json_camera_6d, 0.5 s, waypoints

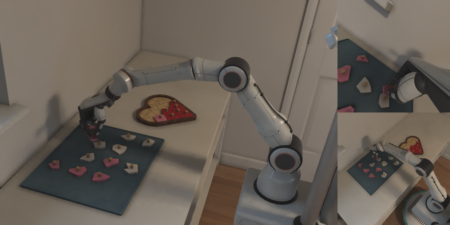R -317 78 1634, -8 87 50, -96 -21 21, 0, tips 21 51 177, 23 82 178, 9 63 94, -14 59 84, -31 58 76. Base. Camera 1775, 7 -86 -50
{"arm": {"position": [-0.317, 0.078, 1.634], "rotation": [-0.285, 0.456, -0.843, -0.955, -0.209, 0.210], "gripper": 0.000, "thumb": [0.021, 0.051, 0.177], "index": [0.023, 0.082, 0.178], "middle": [0.009, 0.063, 0.094], "ring": [-0.014, 0.059, 0.084], "little": [-0.031, 0.058, 0.076]}, "base": [0.000, 0.000, 0.000]}

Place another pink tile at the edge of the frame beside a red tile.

{"arm": {"position": [-0.245, 0.031, 1.723], "rotation": [-0.206, 0.472, -0.857, -0.976, -0.164, 0.145], "gripper": 0.000, "thumb": [0.021, 0.057, 0.175], "index": [0.024, 0.076, 0.177], "middle": [0.009, 0.063, 0.091], "ring": [-0.014, 0.060, 0.082], "little": [-0.030, 0.059, 0.075]}, "base": [0.000, 0.000, 0.000]}
